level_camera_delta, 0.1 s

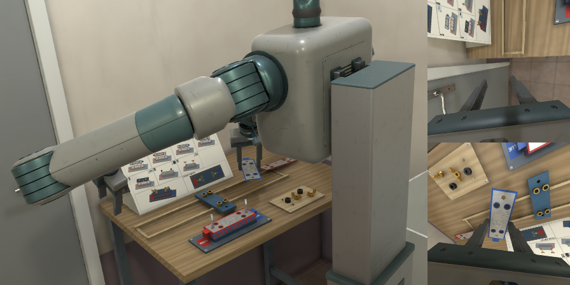R 57 747 1616, -3 93 37, -100 0 -8, 55. L -385 704 1339, -20 88 42, 63 45 -64, 68. Base. Camera 864, -4 37 93, 100 9 0

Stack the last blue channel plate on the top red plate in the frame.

R486488456500524499487 L500500500500500500500 B500500500
